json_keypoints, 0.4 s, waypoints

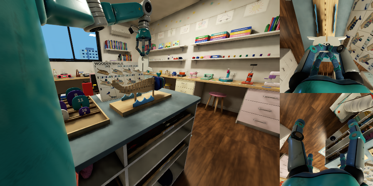R 371 -196 1179, 0 0 -100, 0 100 0, 126, tips 0 -73 123, 72 0 123, 0 72 123, -72 0 123. L 520 528 1144, 0 0 -100, -74 67 0, 6, tips 0 9 122, 9 0 122, 0 -11 122, -11 0 122. Base. Head 52 17. Camera 134 73 1088, 59 75 -30, 78 -62 0
{"right": {"points": [370.7, -196.2, 1299.2, 370.6, -269.1, 1179.2, 370.5, -123.0, 1179.3], "thumb": [0.0, -72.6, 123.2], "index": [72.4, 0.0, 123.3], "middle": [0.0, 72.4, 123.3], "ring": [-72.4, 0.0, 123.3]}, "left": {"points": [519.8, 528.1, 1263.7, 510.7, 536.5, 1143.6, 529.8, 519.4, 1143.7], "thumb": [0.0, 8.5, 121.9], "index": [8.7, 0.0, 122.4], "middle": [0.0, -10.5, 122.3], "ring": [-10.5, 0.0, 122.0]}, "base": [0.0, 0.0, 0.000], "head": [0.902, 0.302]}

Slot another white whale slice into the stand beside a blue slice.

{"right": {"points": [371.6, -196.0, 1298.9, 371.4, -268.9, 1178.9, 371.3, -122.8, 1179.0]}, "left": {"points": [520.6, 527.8, 1263.7, 513.7, 534.4, 1143.6, 528.4, 520.8, 1143.7], "thumb": [0.0, -5.5, 112.9], "index": [-14.3, 0.0, 105.4], "middle": [0.0, 13.5, 105.4], "ring": [11.2, 0.0, 106.4]}, "base": [79.1, 0.1, -0.002]}
